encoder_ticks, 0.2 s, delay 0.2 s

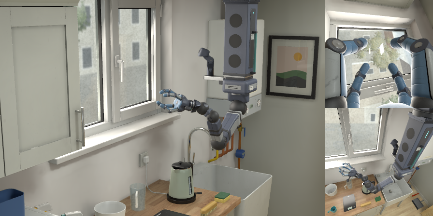R joints -93 59 103 50 -38 -11, 174 615 672, 56 78 28, 38 -54 75, 62, tips 0 -39 147, 39 0 146, 0 39 146, -39 0 146. Torso joints 666. Base. Camera -1160 2727 1145, 52 -83 -20, -85 -53 0
988,2714,3219,2619,1612,1924,62,0,-39,147,39,0,146,0,39,146,-39,0,146,666,0,0,2048

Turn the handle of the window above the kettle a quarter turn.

950,2730,3210,2625,1737,1951,63,0,-40,147,39,0,146,0,39,146,-39,0,146,666,0,0,2048
